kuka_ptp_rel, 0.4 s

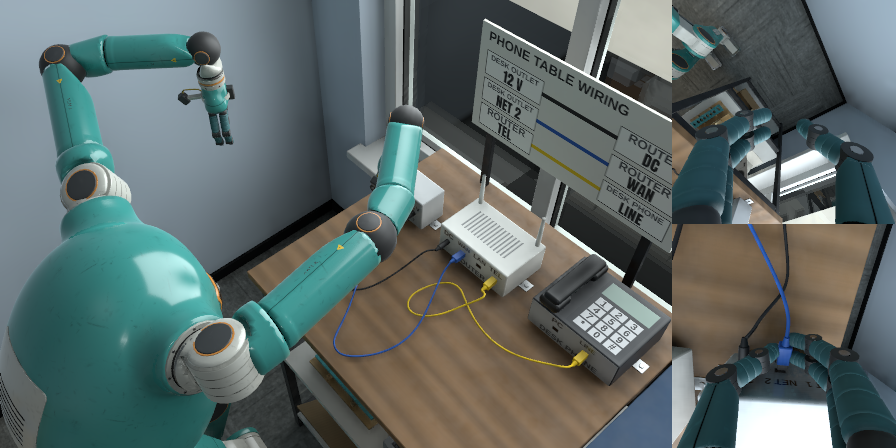R joints 119 25 -75 41 98 -95 -60, 625 -15 54, -13 5 -99, -20 98 8, 7, tips 0 -12 145, 12 12 147, -12 12 147. L joints 137 103 -100 115 -72 88 94, 437 364 134, 0 -1 -100, 56 83 -1, 28, tips 0 23 146, 12 -22 147, -12 -22 146. Torso joints 364. Base. Camera -47 -783 1175, 37 54 -76, 78 -62 -7

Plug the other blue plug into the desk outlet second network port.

R: PTP_REL {A1 -0.36, A2 0.89, A3 0.08, A4 2.04, A5 -0.03, A6 0.24, A7 1.07}
R: GRIP(0.0)
L: PTP_REL {A1 0.05, A2 0.11, A3 0.03, A4 0.13, A5 -0.01, A6 0.04, A7 0.05}
